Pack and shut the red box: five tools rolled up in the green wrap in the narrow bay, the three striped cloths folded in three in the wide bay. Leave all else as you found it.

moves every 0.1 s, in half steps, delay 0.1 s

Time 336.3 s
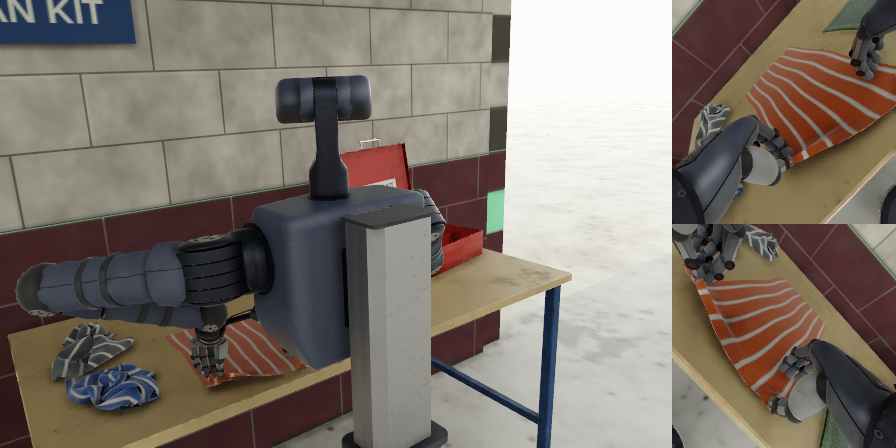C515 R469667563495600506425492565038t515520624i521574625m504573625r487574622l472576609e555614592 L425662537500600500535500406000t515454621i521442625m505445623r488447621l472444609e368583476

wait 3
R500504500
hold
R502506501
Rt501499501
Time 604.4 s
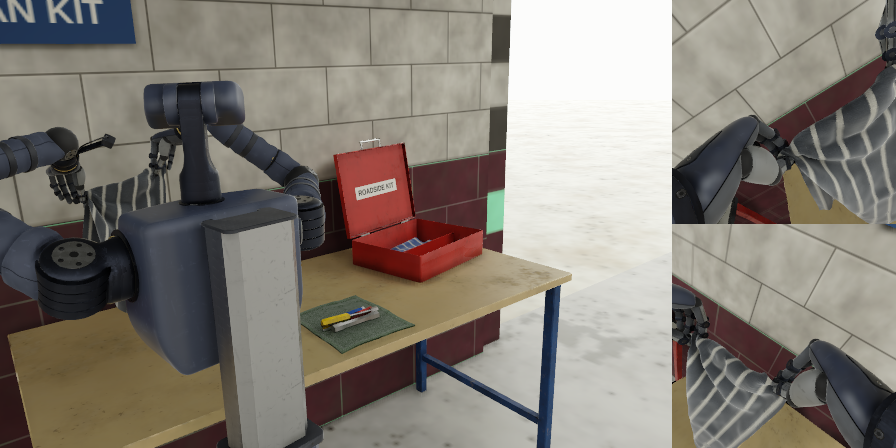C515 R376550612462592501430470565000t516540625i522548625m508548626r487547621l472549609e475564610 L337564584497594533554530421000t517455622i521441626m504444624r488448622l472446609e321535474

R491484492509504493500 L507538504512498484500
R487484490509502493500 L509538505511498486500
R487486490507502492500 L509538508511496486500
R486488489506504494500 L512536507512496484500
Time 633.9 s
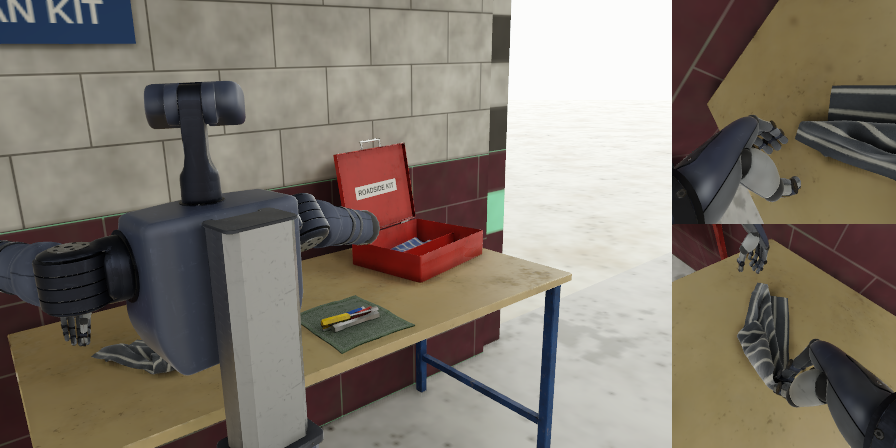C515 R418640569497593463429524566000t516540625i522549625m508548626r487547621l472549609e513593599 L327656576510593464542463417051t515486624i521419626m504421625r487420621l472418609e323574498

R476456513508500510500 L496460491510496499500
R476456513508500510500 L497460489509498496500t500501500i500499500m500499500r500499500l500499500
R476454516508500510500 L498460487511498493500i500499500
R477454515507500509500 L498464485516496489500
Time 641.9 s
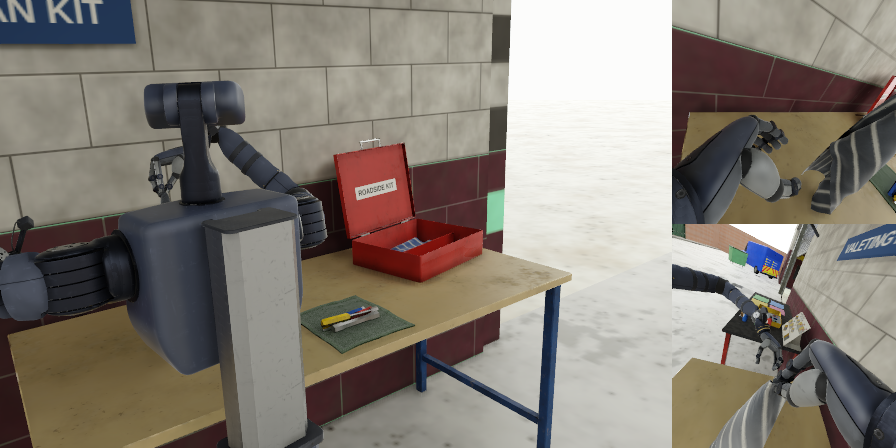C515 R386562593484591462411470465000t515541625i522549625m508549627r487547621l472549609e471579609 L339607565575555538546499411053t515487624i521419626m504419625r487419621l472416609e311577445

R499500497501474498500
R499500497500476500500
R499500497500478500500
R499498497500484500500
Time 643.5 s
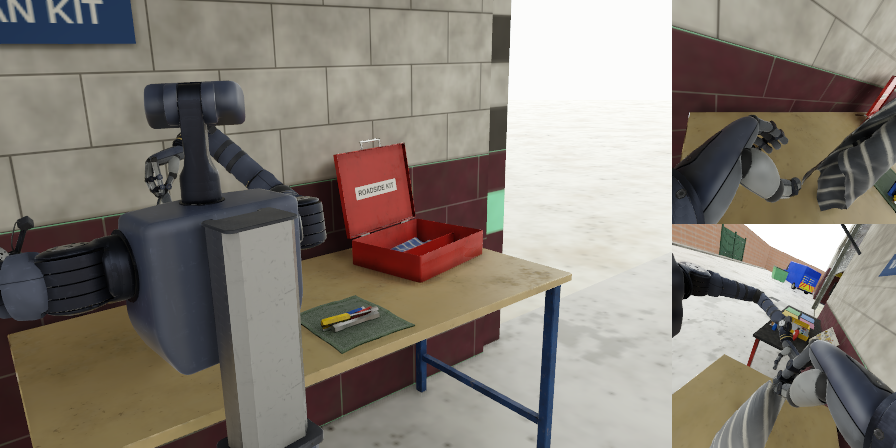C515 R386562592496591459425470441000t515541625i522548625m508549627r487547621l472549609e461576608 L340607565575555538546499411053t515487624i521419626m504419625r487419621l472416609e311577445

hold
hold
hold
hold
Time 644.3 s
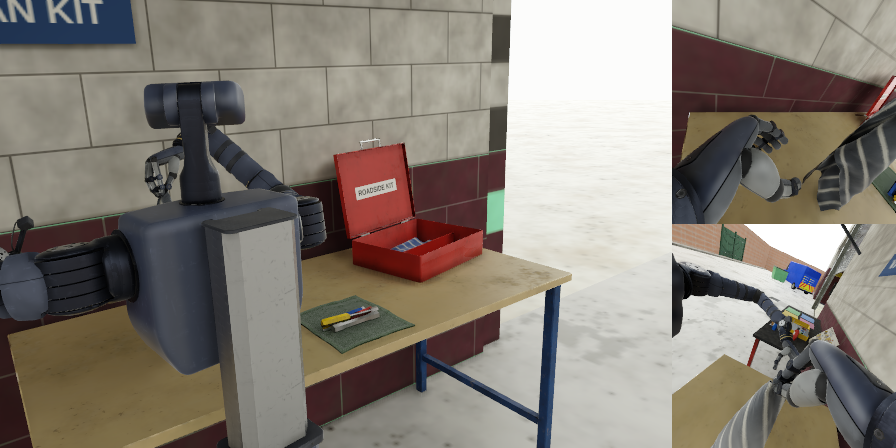C515 R386562592496591459425470441000t515541625i522548625m508549627r487547621l472549609e461576608 L340607565575555538546499411053t515487624i521419626m504419625r487419621l472416609e311577445

hold
hold
hold
hold
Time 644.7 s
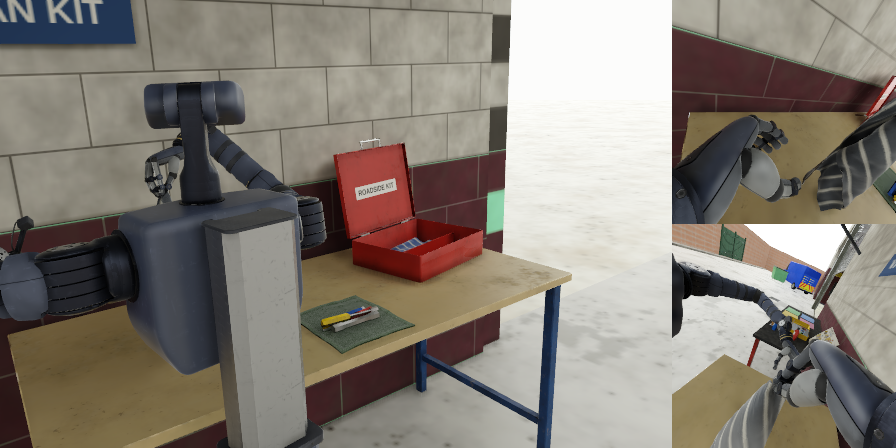C515 R386562592496591459425470441000t515541625i522548625m508549627r487547621l472549609e461576608 L340607565575555538546499411053t515487624i521419626m504419625r487419621l472416609e311577445

L509504501502504497500
L517508503502510492500
L524512507504514486500
L527512509506516482500
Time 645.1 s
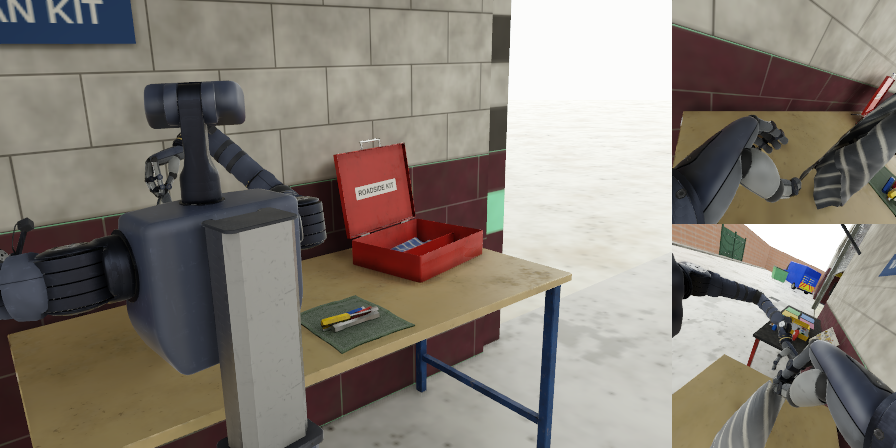C515 R386562592496591459425470441000t515541625i522548625m508549627r487547621l472549609e461576608 L341608565577552536543498410053t515487624i521419626m504419625r487419621l472416609e311580446

L527514509506516482500
L528514507503516483500
L530514508503518483500
L530516508506518482500
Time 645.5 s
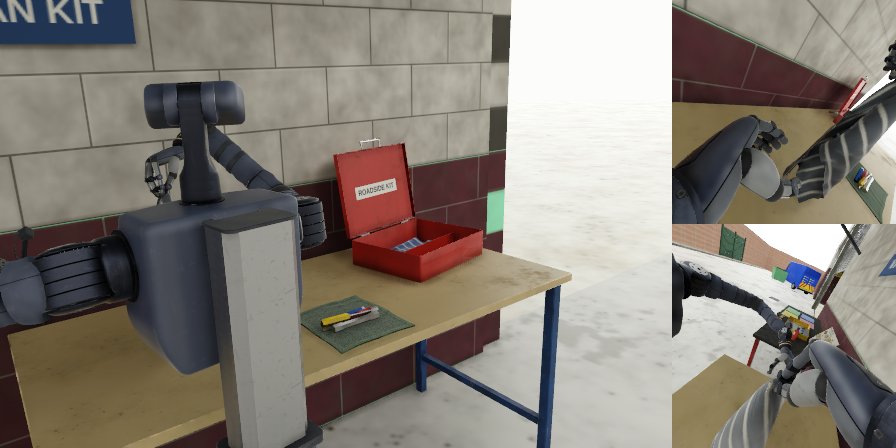C515 R386562592496591459425470441000t515541625i522548625m508549627r487547621l472549609e461576608 L348610567587540528532497405053t515487624i521419626m504419625r487419621l472416609e313589450

L530516508506516482500
L530514508504516481500
L532514509504518481500
L530516508505518484500e521546536
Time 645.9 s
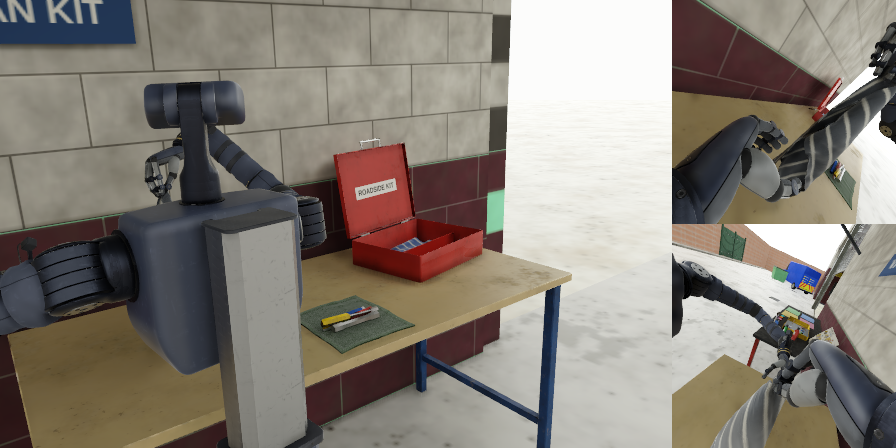C515 R386562592496591459425470441000t515541625i522548625m508549627r487547621l472549609e461576608 L355613568595527517518497402053t515487624i521419626m504419625r487419621l472416609e315598456

L527514509504516486500e524548530
L524512507504512486500e524546526
L518508506502508489500e518532520
L512506503501506494500
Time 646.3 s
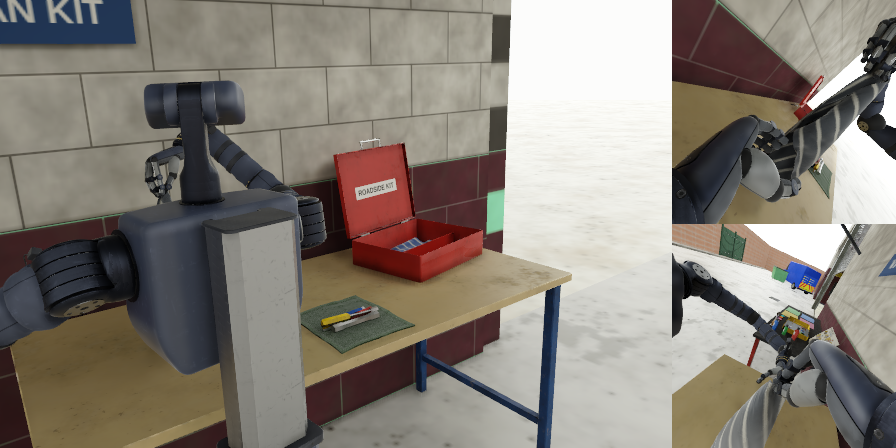C515 R386562592496591459425470441000t515541625i522548625m508549627r487547621l472549609e461576608 L361616569599516506506499400053t515487624i521419626m504419625r487419621l472416609e320608463

hold
L503502499501502498500
L500500500
hold
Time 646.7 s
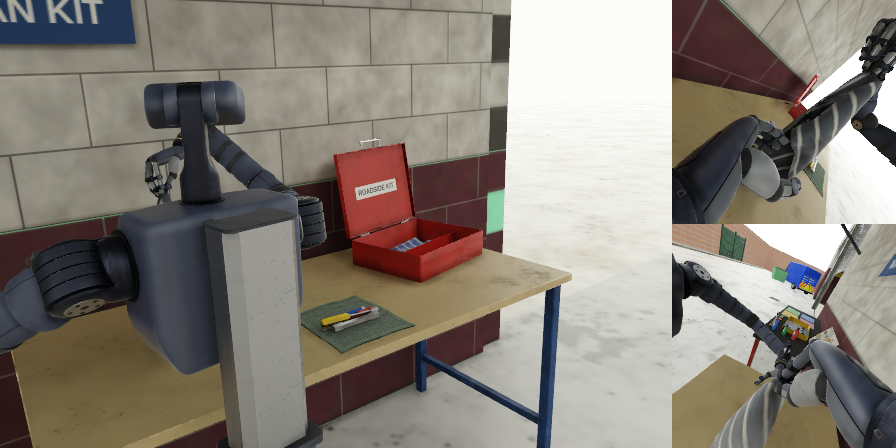C515 R386562592496591459425470441000t515541625i522548625m508549627r487547621l472549609e461576608 L362616570599512503503499400053t515487624i521419626m504419625r487419621l472416609e322611465

hold
hold
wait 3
L505502503t500498500i500503500m500503500r500503500l500503500
L509506505t501495500m500501500
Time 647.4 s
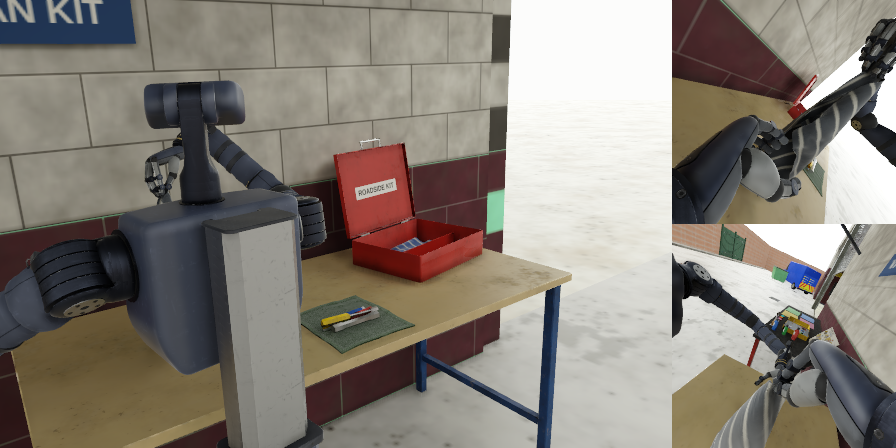C515 R386562592496591459425470441000t515541625i522548625m508549627r487547621l472549609e461576608 L362616570599512503503499400053t515487624i521419626m504419625r487419621l472416609e322611465

L514512508t500498500m500502500r500502500
L517514510t500495500i500503500m500502500
L517514510t500501500i500501500m500501500
L516514512i500499500
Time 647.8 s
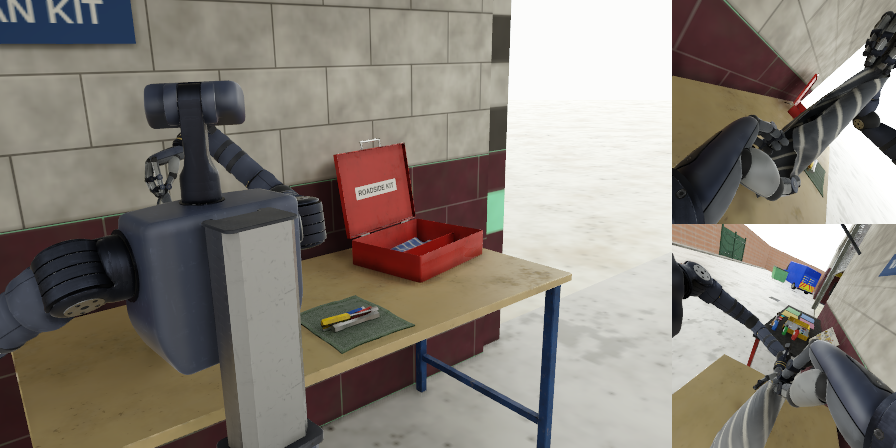C515 R386562592496591459425470441000t515541625i522548625m508549627r487547621l472549609e461576608 L365618571599512503503499400047t515484624i521422626m504421625r487421621l472419609e323612467

L516514512t500502500i500499500
L516514512
L516514512
L516512512
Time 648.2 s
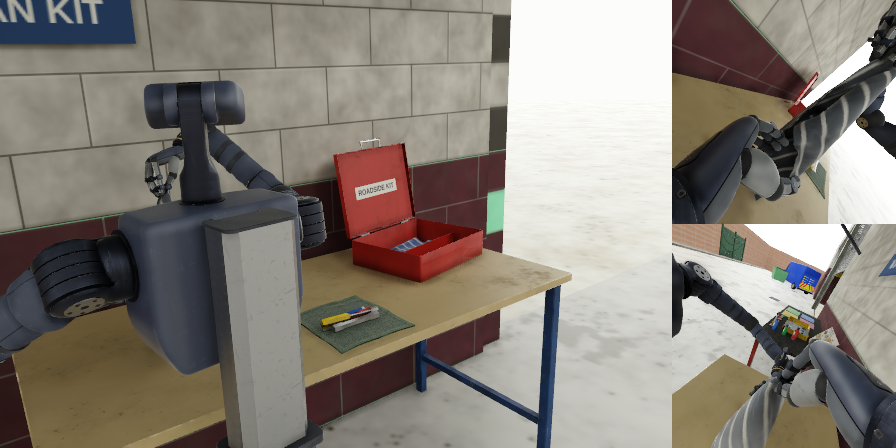C515 R386562592496591459425470441000t515541625i522548625m508549627r487547621l472549609e461576608 L368622574599512503503499400048t515485624i521422626m504422625r487421621l472419609e325614469

L518506513
L520504514
L519502516
L519502516
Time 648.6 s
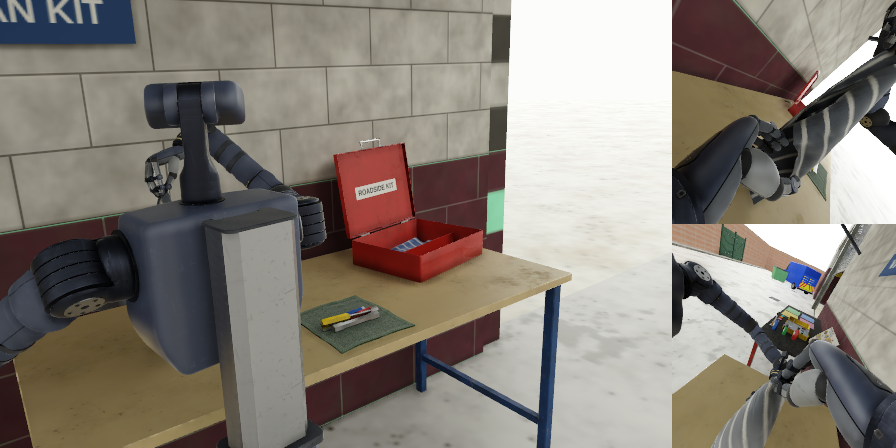C515 R386562592496591459425470441000t515541625i522548625m508549627r487547621l472549609e461576608 L372623577599512503503499400048t515485624i521422626m504422625r487421621l472419609e327616472

L519500516e501494514
L517500515e501494514
L516498512
L516496512
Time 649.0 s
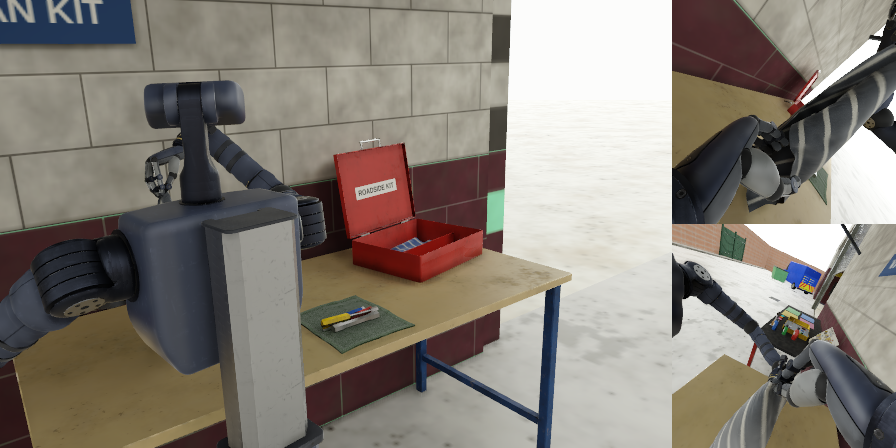C515 R386562592496591459425470441000t515541625i522548625m508549627r487547621l472549609e461576608 L376624580599512503503499400048t515485624i521422626m504422625r487421621l472419609e327615475

L511490509
L507484504
L502478501
L500476500
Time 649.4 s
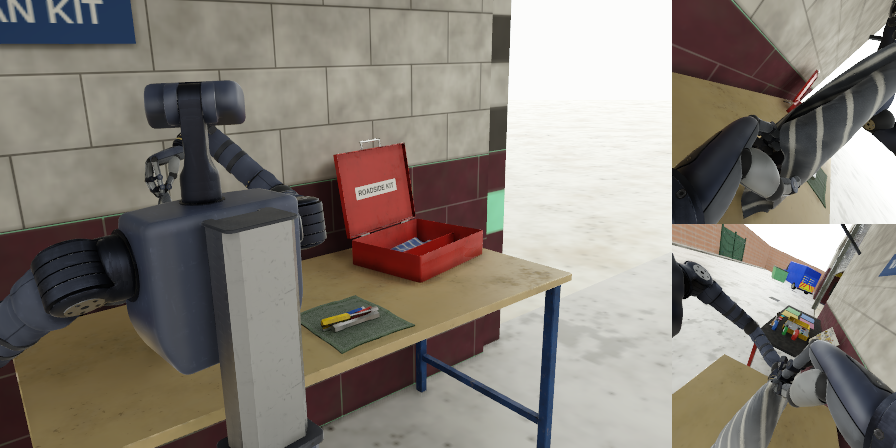C515 R386562592496591459425470441000t515541625i522548625m508549627r487547621l472549609e461576608 L379622582599512503503499400048t515485624i521422626m504422625r487421621l472419609e328615477

L500474500
L500476500
L500478500
L500480500
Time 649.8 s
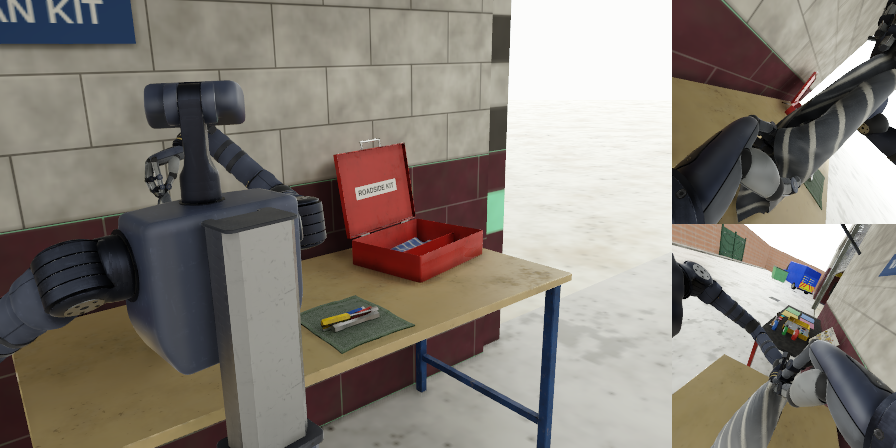C515 R386562592496591459425470441000t515541625i522548625m508549627r487547621l472549609e461576608 L379617582599512503503499400048t515485624i521422626m504422625r487421621l472419609e326613477

L500484500
L500490500
hold
hold
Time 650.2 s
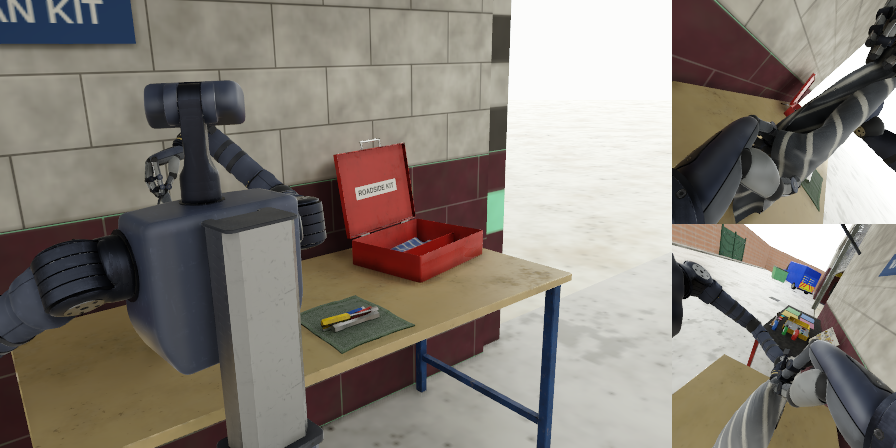C515 R386562592496591459425470441000t515541625i522548625m508549627r487547621l472549609e461576608 L379613582599512503503499400048t515485624i521422626m504422625r487421621l472419609e325611477

hold
hold
hold
hold
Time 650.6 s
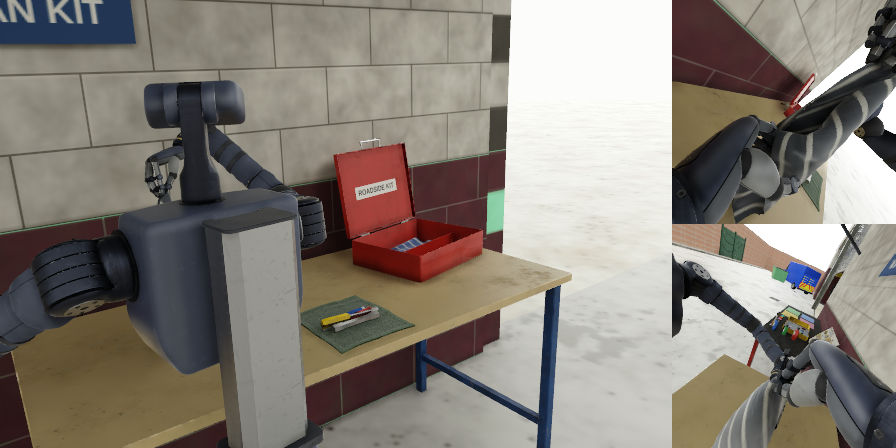C515 R386562592496591459425470441000t515541625i522548625m508549627r487547621l472549609e461576608 L379613582599512503503499400048t515485624i521422626m504422625r487421621l472419609e325611477

hold
hold
hold
hold
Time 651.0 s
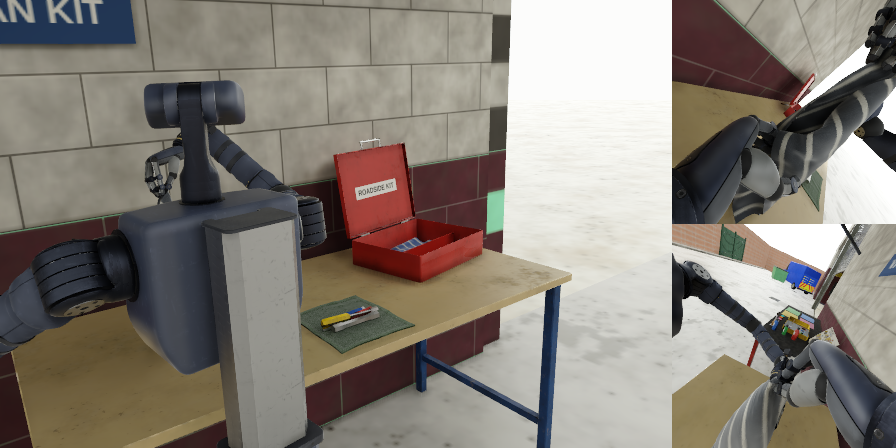C515 R386562592496591459425470441000t515541625i522548625m508549627r487547621l472549609e461576608 L379613582599512503503499400048t515485624i521422626m504422625r487421621l472419609e325611477

hold
Lt500499500i500501500m500501500r500501500
Lt500495500i500505500m500505500r500505500l500504500
Li500505500
Lt500495500i500506500m500505500r500505500l500504500
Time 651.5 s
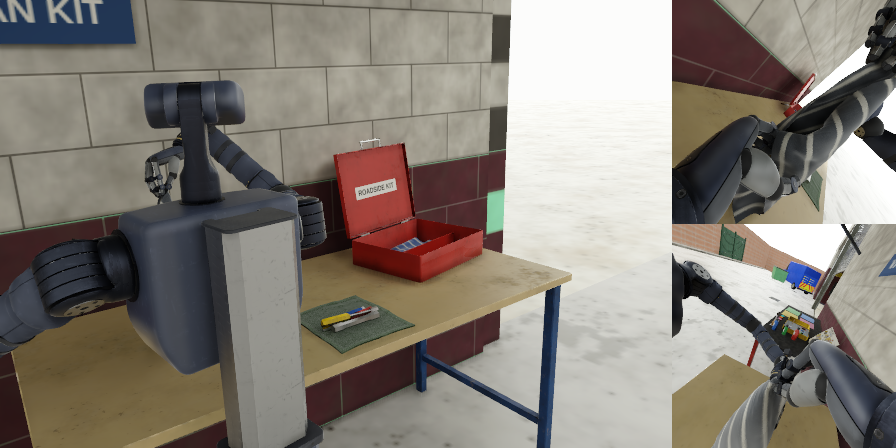C515 R386562592496591459425470441000t515541625i522548625m508549627r487547621l472549609e461576608 L379613582599512503503499400045t515483624i521424626m504423625r487423621l472420609e325611477

Lt500496500i500506500m500505500r500505500l500504500
Lt500496500i500506500m500505500r500505500l500504500
Lt500496500i500506500m500505500r500505500l500504500
Lt500496500i500506500m500505500r500505500l500505500
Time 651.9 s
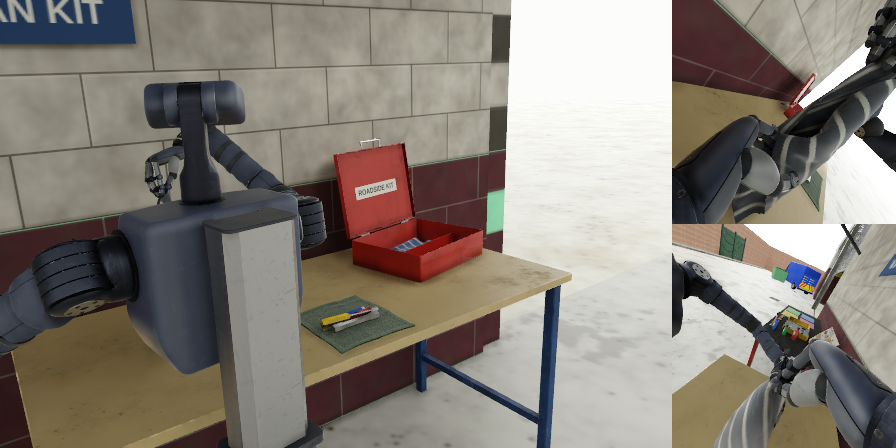C515 R386562592496591459425470441000t515541625i522548625m508549627r487547621l472549609e461576608 L379613582599512503503499400032t515477625i521432626m504430625r487430621l472426609e325611477

Lt500495500i500506500m500505500r500505500l500505500
Lt500495500i500506500m500505500r500505500l500505500
Lt500495500i500506500m500505500r500505500l500506500
Lt500495500i500506500m500505500r500505500l500506500
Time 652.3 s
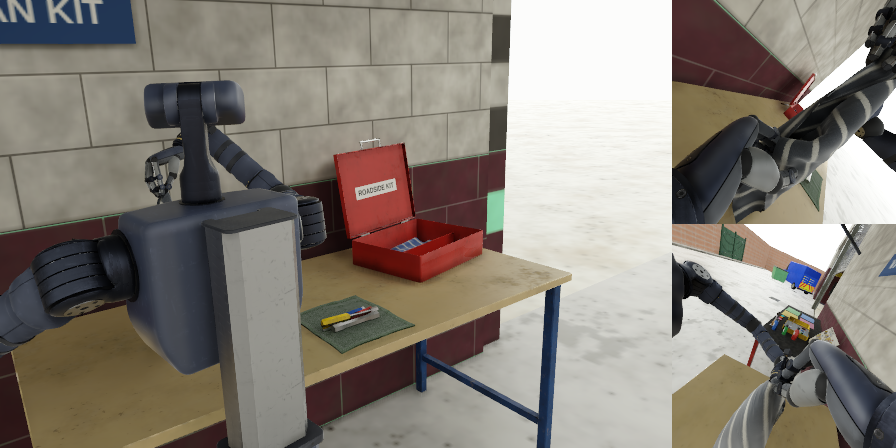C515 R386562592496591459425470441000t515541625i522548625m508549627r487547621l472549609e461576608 L379613582599512503503499400019t515472625i521439626m504437625r488436621l472432609e325611477

Lt500495500i500506500m500505500r500505500l500506500
Lt500495500i500507500m500505500r500505500l500506500
Lt500495500i500507499m500505500r500505500l501506500
Lt500495500i500507498m500505500r500505500l501506500
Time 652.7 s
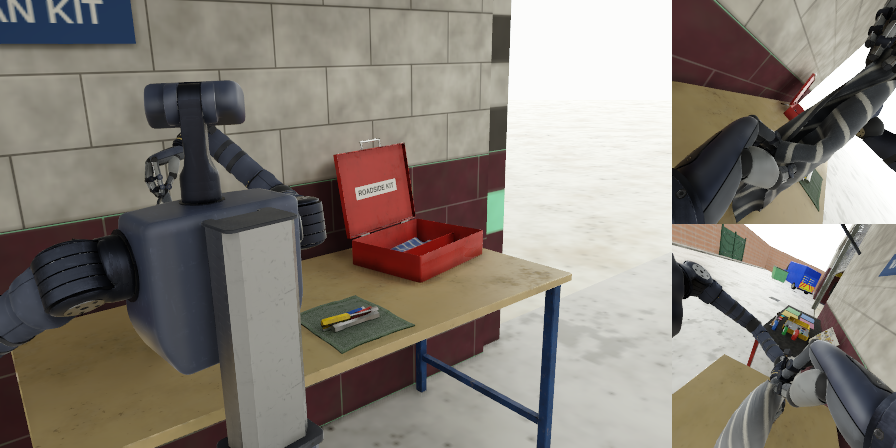C515 R386562592496591459425470441000t515541625i522548625m508549627r487547621l472549609e461576608 L379613582599512503503499400006t515466625i521446626m504443626r487442622l472440610e325611477

Lt500495500m500506500r500505500l500506500
Lt500493500m500506500r500505500l500506500
Lt500492499m500506499r500505500l500505500
Lt500491499r500504500
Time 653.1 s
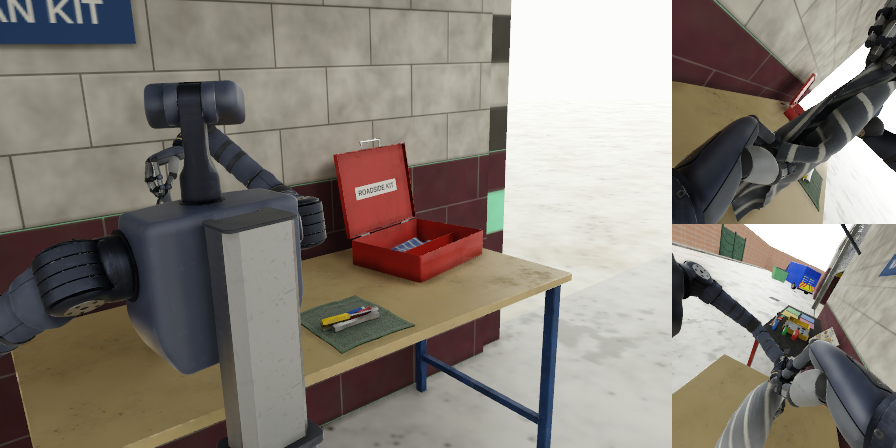C515 R386562592496591459425470441000t515541625i522548625m508549627r487547621l472549609e461576608 L379613582599512503503499400000t515463626i521450626m504450626r487449622l472448610e325611477

Lt501488496i499506498
Lt503476490i498512495m501506496
Lt504466483i498519491m501509494
Lt505466483i498519491m501510495
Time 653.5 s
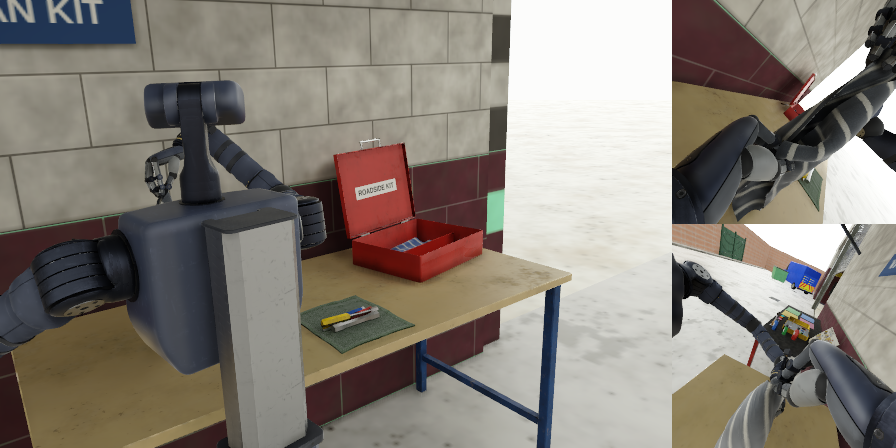C515 R386562592496591459425470441000t515541625i522548625m508549627r487547621l472549609e461576608 L379613582599512503503499400000t514459625i520449626m504451626r487453622l472451610e325611477

hold
hold
hold
hold
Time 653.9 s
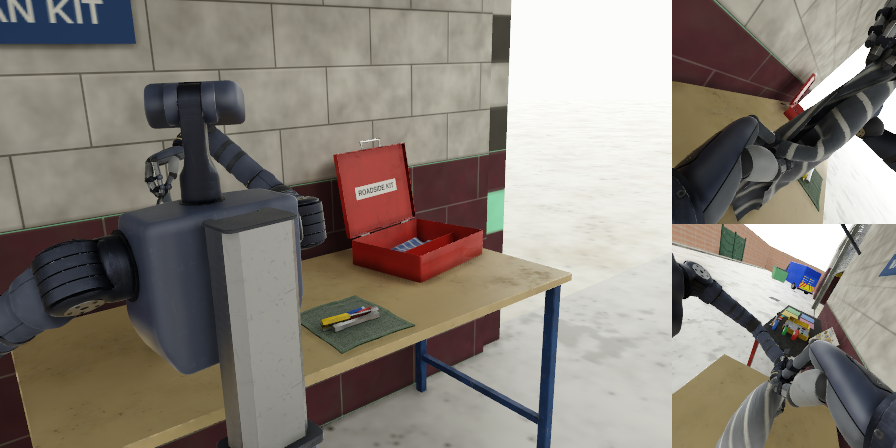C515 R386562592496591459425470441000t515541625i522548625m508549627r487547621l472549609e461576608 L379613582599512503503499400000t515458625i522450626m504452626r487453622l472451610e325611477

hold
hold
hold
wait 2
R502498501500506500500 L491492495499498506500
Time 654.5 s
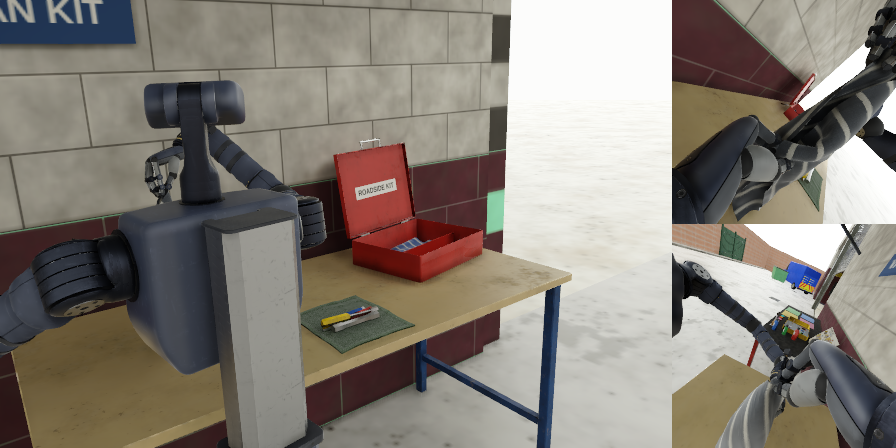C515 R386562592496591459425470441000t515541625i522548625m508549627r487547621l472549609e461576608 L379613582599512503503499400000t515458625i522450626m504452626r487453622l472451610e325611477

R501498503500512500500 L485486491500496512500
R502498504500518500500 L478478487503494518500
R501498505500522500500 L471476485503492523500
R501500505500524500500 L470474484502492524500
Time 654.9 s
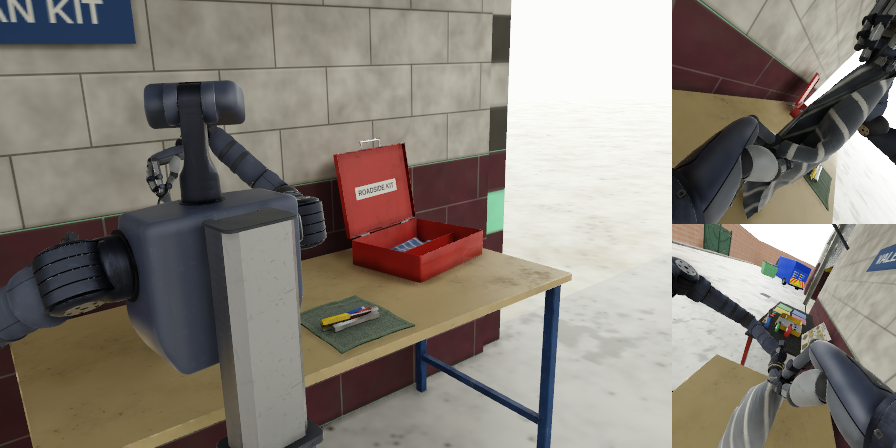C515 R386562593492591460419470450000t515541625i522549625m508549627r487547621l472549609e464577609 L375610581597522506506501400000t515458625i522450626m504452626r487453622l472451610e322607475

R500500504500524500500 L471476485500492523500e473450475
R500498504500524500500 L471474485501492522500e475446476
R500498507500524500500 L470474487503492523500
R500498507500524500500 L469472489501492522500
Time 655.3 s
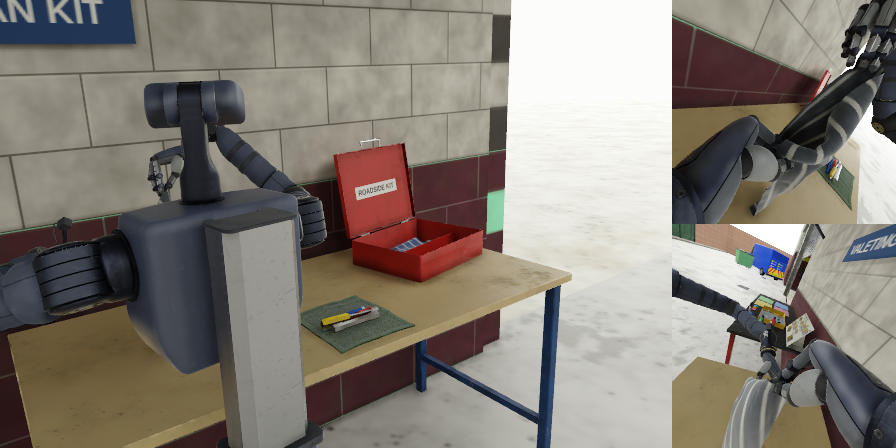C515 R385562594485591462411471465000t515541625i522549625m508549627r487547621l472549609e470577609 L368605578591539513512503401000t515458625i522450626m504452626r487453622l472451610e316596469

R499498509500522500500 L469470493501492522500
R498498511500522500500 L470468496501494522500
R497498512500524500500 L472470497500494519500
R497498512500524500500e530494501 L470470496500492519500
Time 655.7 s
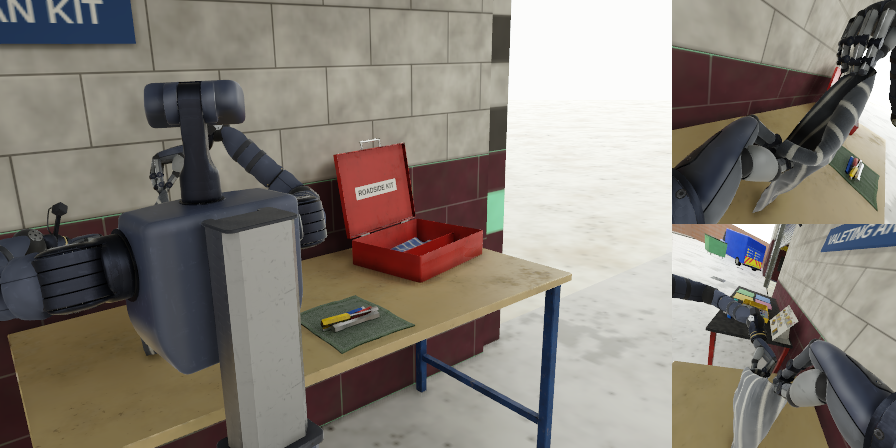C515 R385561596479591465406471481000t515541625i522549625m508549627r487547621l472549609e475578610 L361600577583553518517507402000t515458625i522450626m504452626r487453622l472451610e313586466

R498498511502524501500 L470468496500492519500
R498496511502524501500 L470468496500492519500
R497498510500524500500 L473468498501492522500
R495498513500524500500 L474466501501490522500
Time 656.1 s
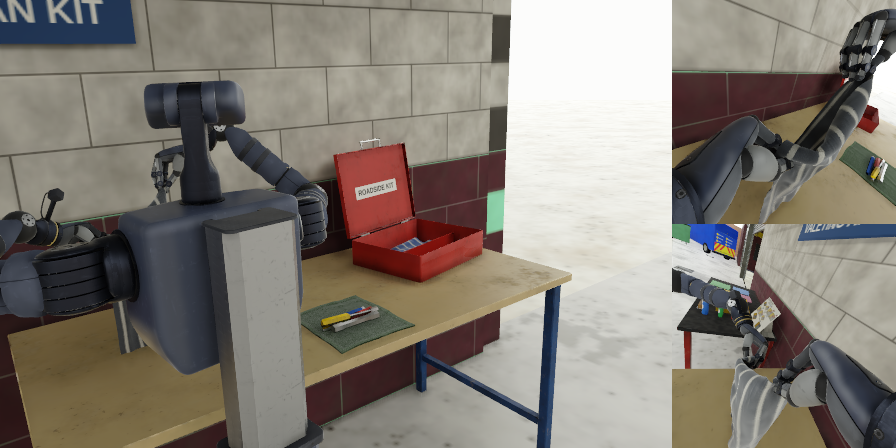C515 R384561599472591470404471498000t515541625i522549625m508549627r487547621l472549609e480576610 L354593576573564523522510403000t515458625i522450626m504452626r487453622l472451610e311578463

R494498515500524500500 L476466502499490521500
R493498516499524502500 L476464505499490521500e500452500
R493498516500522500500 L478464506500490523500
R493498516500522500500 L478462506500490523500
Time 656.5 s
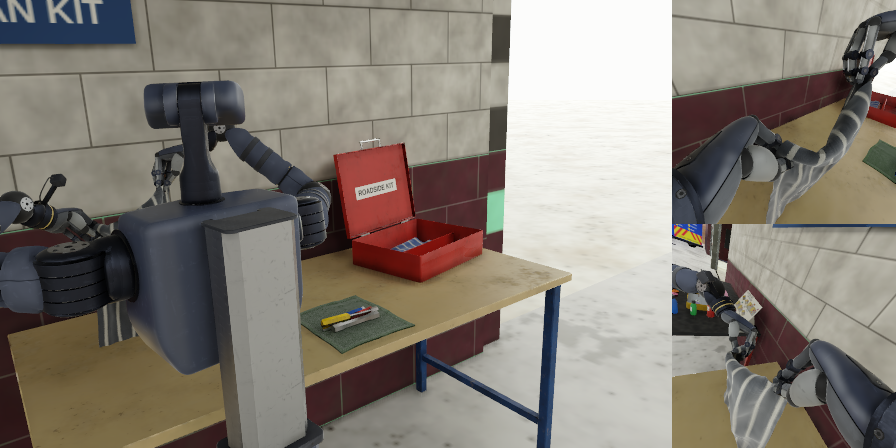C515 R382561603467591475406470515000t516541625i522549625m508549627r487547621l472549609e482575610 L348586577560575528527514405000t515457625i522449626m504452626r487453622l472451610e311569462

R491498515500524500500 L480464507499490521500
R491498515500524500500 L478466506499490521500
R491498515502524501500 L478466506498490522500
R491498515502524501500 L480462509498488522500
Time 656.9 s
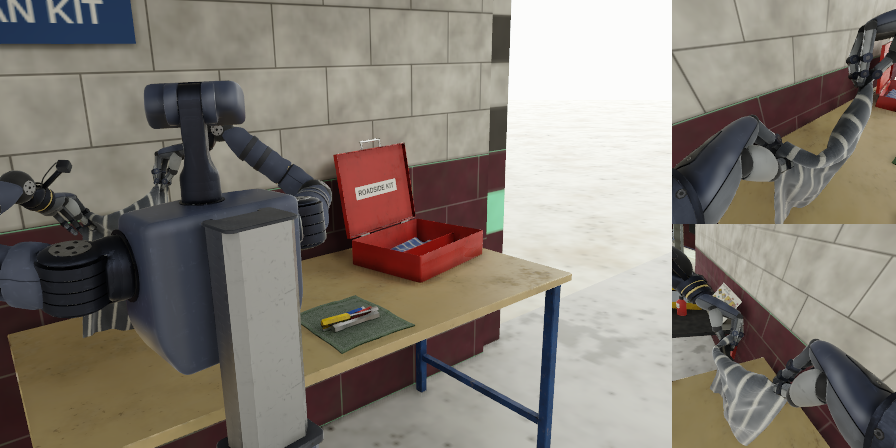C515 R380560606464591481410471532000t516541625i522549625m508549627r487547621l472549609e483574610 L343579579545583532531519407000t516457624i522449626m504452626r487453622l472451610e311561463

R491498515500524500500 L484462511499488521500
R491498515500524500500 L487462513499490521500
R491498515500524500500 L487462513498490522500
R492498514500524500500 L489462514497488521500
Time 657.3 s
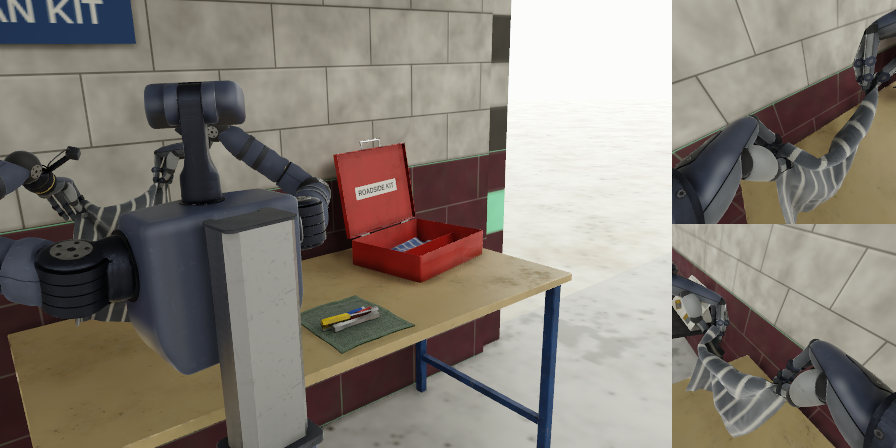C515 R378560610460591488417470547000t516540625i522549625m508548626r487547621l472549609e482572610 L338571581528590534536523410000t516457624i522449626m504452626r487453622l472451610e313554466

R492498514500522500500 L489462514497488521500e515460523
R493498512500520500500 L490466513498490520500e515462518
R494500510500518500500 L491472511499492518500e513470517
R493500508500514500500 L493480508497494512500e511478513
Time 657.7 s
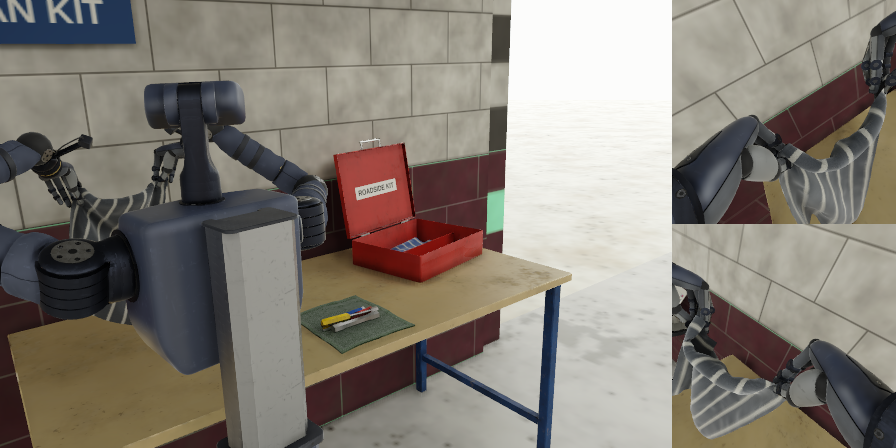C515 R376560614459591495426470560000t516540625i522549625m508548626r487547621l472549609e480570610 L335564584512593534539527412000t516457624i522449626m504452625r487453622l472451610e316546471

R494498506500510500500 L496484507499496509500
hold
hold
hold
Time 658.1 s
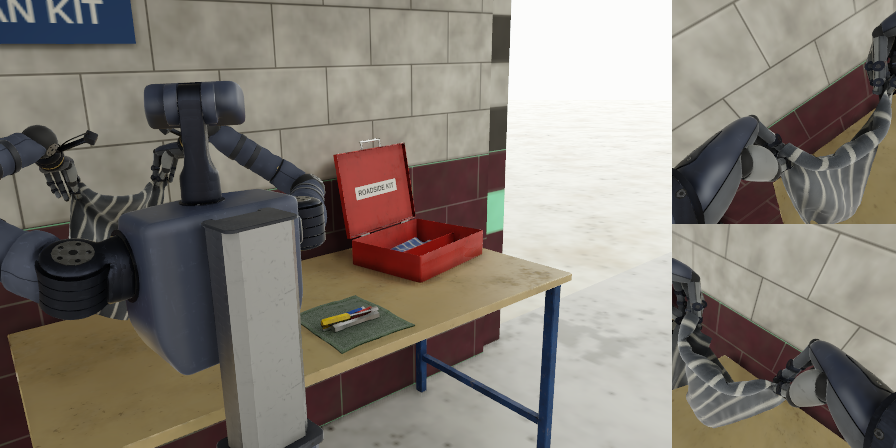C515 R375560615459591497430470565000t516540625i522549625m508548626r487547621l472549609e478569610 L334561586506594534540529413000t516457624i522449626m504452625r487453622l472451610e318542473

hold
hold
hold
hold
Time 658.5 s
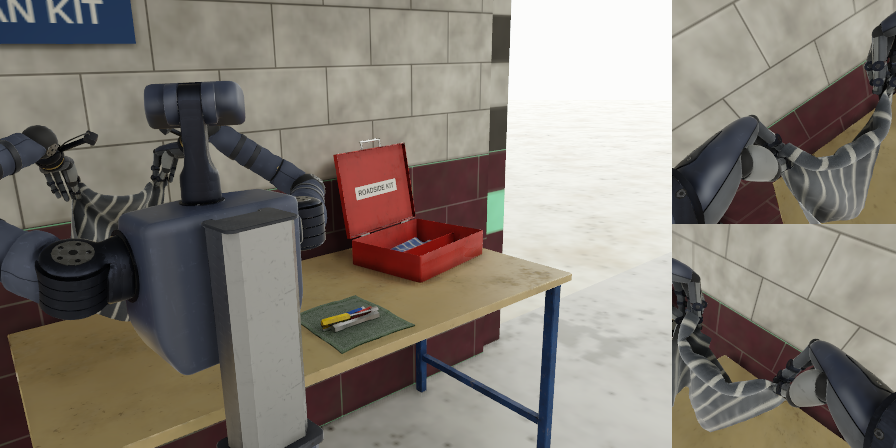C515 R375560615459591497430470564000t516540625i522549625m508548626r487547621l472549609e478569610 L334561586506594534540529413000t516457624i522449626m504452625r487453622l472451610e318542473

hold
hold
hold
hold
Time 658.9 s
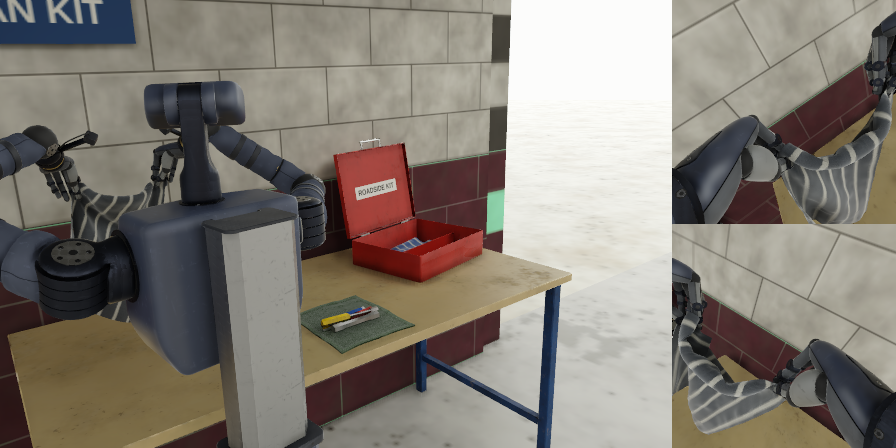C515 R375560615459591497429470564000t516540625i522549625m508548626r487547621l472549609e478569610 L334561586506594534540529413000t516457624i522449626m504452625r487453622l472451610e318542473

hold
hold
hold
hold
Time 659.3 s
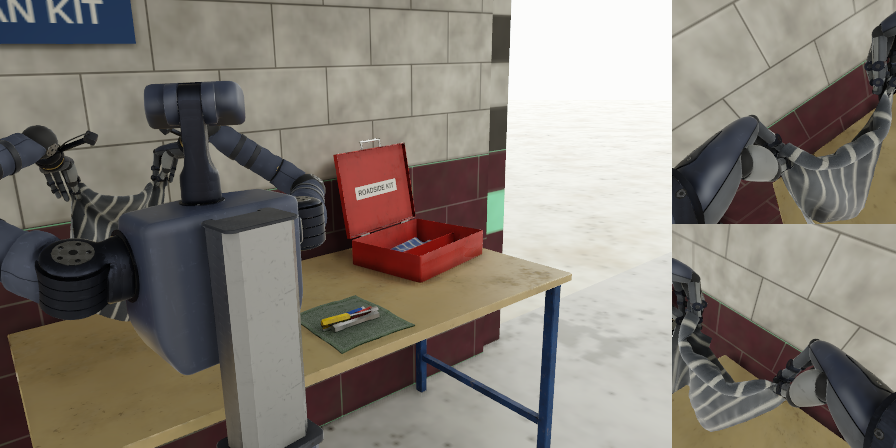C515 R375560615459591497429470564000t516540625i522549625m508548626r487547621l472549609e478569610 L334561586506594534540529413000t516457624i522449626m504452625r487453622l472451610e318542473

hold
hold
hold
hold
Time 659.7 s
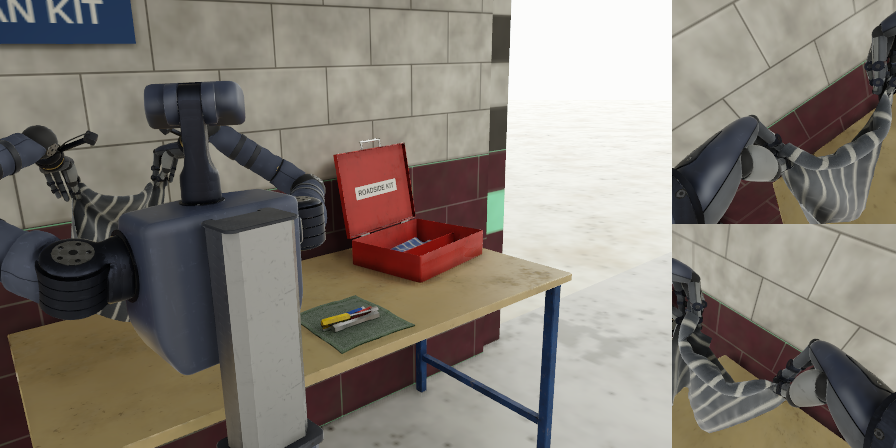C515 R375560615459591497429470564000t516540625i522549625m508548626r487547621l472549609e478569610 L334561586506594534540529413000t516457624i522449626m504452625r487453622l472451610e318542473

hold
hold
hold
hold
